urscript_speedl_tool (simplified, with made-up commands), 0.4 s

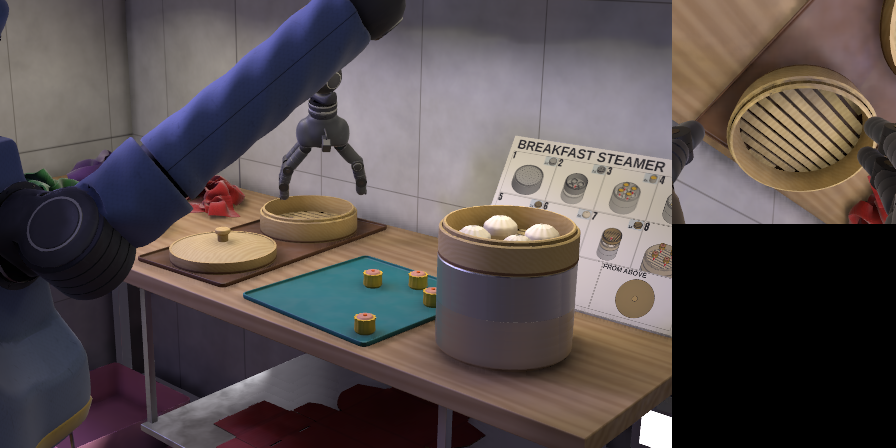R -28 514 2033, -1 96 28, -100 1 -5, 145, tips 0 -85 176, 15 83 178, -15 82 178. Base. Camera 1455, 0 28 96, 100 0 0

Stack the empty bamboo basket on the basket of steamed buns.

speedl(in_tool([-0.123, 0.061, 0.094, 0.00, -0.04, 0.03]), a=5)
rq_move(13)
set_thumb([0.000, 0.000, 0.000])
set_index([0.000, 0.000, 0.000])
set_middle([0.000, 0.000, 0.000])
set_base([0.000, 0.000, 0.000])
